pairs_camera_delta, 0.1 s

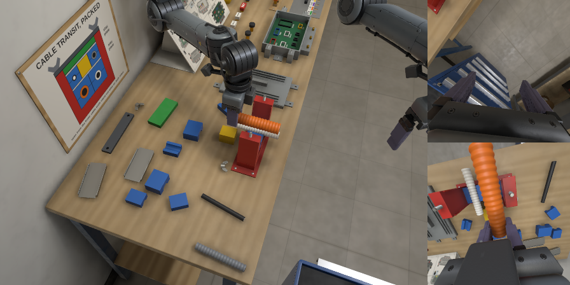R 58 -72 931, 0 58 81, -34 76 -55, 31. L 458 -11 766, 0 58 82, 96 -22 16, 94. Base. Camera 894, 0 -58 -81

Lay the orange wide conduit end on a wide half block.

R: position x=+3 y=+14 z=+34 rotation rx=+0.1 ry=+0.1 rz=-0.1 grip=-4 | L: position x=+0 y=+0 z=+0 | base forward=+0 left=+0 turn_left=+0.0
